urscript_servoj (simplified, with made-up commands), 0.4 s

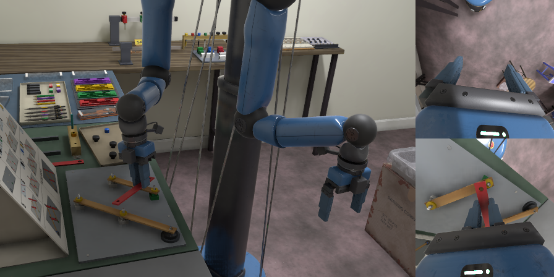R joints -37 -8 109 9 -97 25, 313 5 875, -5 16 -99, -24 96 17, 20. L joints 90 -10 123 0 -113 -20, 80 499 938, 0 0 -100, -94 34 0, 94. Torso joints 770. Base. Camera 1044 894 1604, -67 -59 -45, -69 72 7
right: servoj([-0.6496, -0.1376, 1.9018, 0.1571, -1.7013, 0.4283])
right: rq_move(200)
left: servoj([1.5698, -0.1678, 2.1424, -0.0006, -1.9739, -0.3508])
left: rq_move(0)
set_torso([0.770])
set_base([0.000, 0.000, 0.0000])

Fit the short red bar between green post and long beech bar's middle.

right: servoj([-0.6550, -0.1359, 1.8831, 0.1618, -1.6765, 0.4336])
right: rq_move(227)
left: servoj([1.5703, -0.1672, 2.1416, -0.0003, -1.9740, -0.3512])
set_base([0.000, 0.000, -0.0001])
